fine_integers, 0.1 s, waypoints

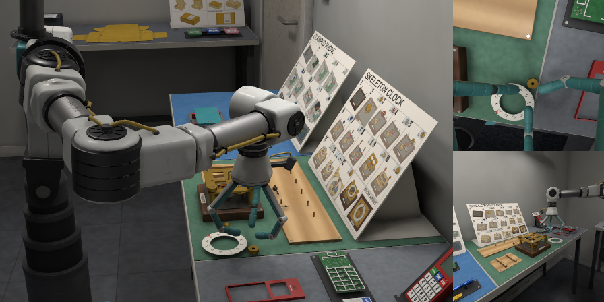R 432 -342 24, -2 3 -100, -41 -91 -2, 36, tips 0 -23 167, 21 12 168, -22 13 168. Camera 180 -1413 683, 17 91 -38, 98 -19 -1
43205,-34225,2372,-30518,6464,392,3597,0,-2315,16743,2095,1241,16784,-2218,1290,16783

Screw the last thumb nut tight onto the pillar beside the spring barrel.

44052,-35043,-228,-31364,1754,-11,3003,0,-1998,16589,1734,1033,16581,-1817,1051,16602
